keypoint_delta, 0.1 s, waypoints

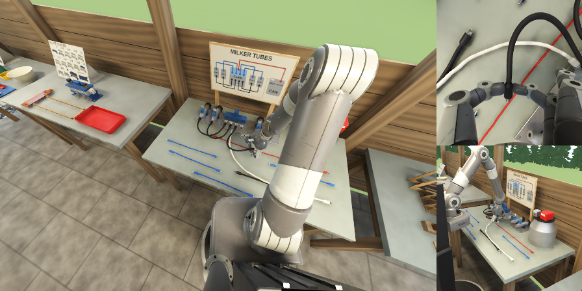R 202 776 491, -25 96 10, -20 -15 97, 11, tips 0 -19 157, 30 99 175, 0 15 159, -30 99 175. Base. Head 2 56. Camera 863, 0 83 56, 100 0 0

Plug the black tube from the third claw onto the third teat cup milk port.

R548520528451479537441470506t500516491i500500500m500474483r500500500 B500500500 E501496
